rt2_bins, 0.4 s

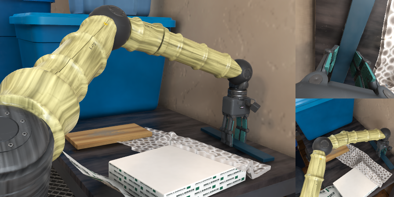R 423 -1007 852, -1 1 -100, 11 99 1, 44. Camera -374 -182 1226, 84 -50 -21, -51 -86 2

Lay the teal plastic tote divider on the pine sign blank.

0 136 136 158 129 128 138 176
